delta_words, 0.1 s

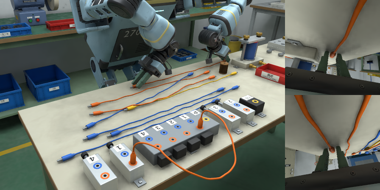R -17 458 966, -62 65 -43, 58 1 -82, 22. L 443 458 1286, 62 65 44, -57 -1 82, 21. Base. Camera 1274, 1 47 88, 100 -1 0

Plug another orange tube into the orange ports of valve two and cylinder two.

R right 0 close 22 L down 1 close 21
